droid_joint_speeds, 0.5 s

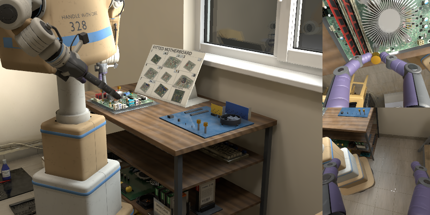R joints 24 89 -24 117 -52 34 153, 323 -312 370, 19 74 -65, 93 -35 -12, 126, tips 0 -74 146, 0 74 147. L joints -15 16 137 73 -21 -95 24, -240 589 81, -1 0 -100, 74 -67 -1, 12, tips 0 14 146, 0 -14 146. Torso joints 627. Base. Camera 921 -1224 651, -39 87 -30, 91 41 -1

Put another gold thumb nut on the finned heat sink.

[0.00, 0.00, 0.00, 0.00, 0.00, 0.00, 0.00, 0.00, 0.000, 0.000, 0.000, 0.000, 0.000, 0.000, -0.16, 0.06, 0.22, -0.24, -1.12, 0.05, -1.12, 1.00, 0.000, 0.000, 0.000, 0.000, 0.000, 0.000, -0.001, 0.000, 0.000, 0.000]
